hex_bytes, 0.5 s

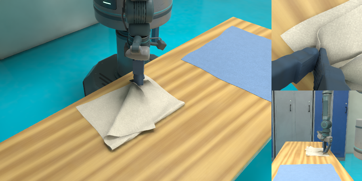R 10 565 760, 0 100 -1, -12 -1 -99, 0. Camera 585, 0 62 78, 100 0 0

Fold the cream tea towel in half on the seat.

87977E807800800800FFF
